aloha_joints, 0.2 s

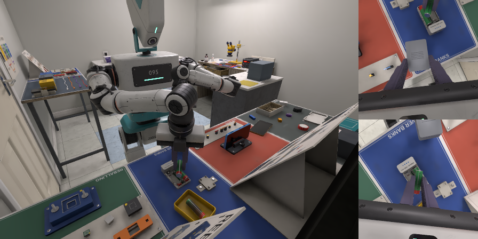R joints 88 4 -66 39 -100 110 -113, 571 -87 58, -19 7 -98, 52 85 -4, 17. L joints 77 20 -69 118 -115 99 82, 425 -5 61, 35 -20 -92, -17 -97 14, 55. Torso joints 271. Base. Camera 939 -284 457, -78 41 -48, 48 88 -1
[1.351, 0.346, -1.210, 2.061, -2.005, 1.731, 1.427, 0.43, 1.532, 0.073, -1.157, 0.684, -1.751, 1.916, -1.976, 0.13, 0.271, 0.000, 0.000, 0.000]

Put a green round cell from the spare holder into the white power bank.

[1.351, 0.346, -1.210, 2.061, -2.005, 1.731, 1.428, 0.36, 1.547, 0.065, -1.202, 0.660, -1.751, 1.936, -2.350, 0.00, 0.271, 0.000, 0.000, 0.000]
